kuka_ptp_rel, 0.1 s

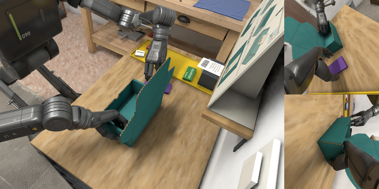R joints 75 48 -72 98 75 -43 -59, 604 -146 27, 68 -4 -73, -1 100 -7, 5, tips 12 40 122, 19 59 125, 5 59 124, -12 58 122, -28 60 109. L joints 62 30 -30 87 75 -90 -48, 566 157 62, 18 0 -98, -16 99 -3, 70, tips 15 -4 124, 24 -89 126, 6 -89 125, -10 -40 66, -22 -39 59. Torso joints 218. Base. Camera 788 -374 611, -28 57 -77, 86 51 7

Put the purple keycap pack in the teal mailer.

R: PTP_REL {A1 0.03, A2 0.04, A3 0.02, A4 0.15, A5 -0.07, A6 -0.06, A7 0.15}
R: GRIP(0.5)
L: GRIP(69.4)
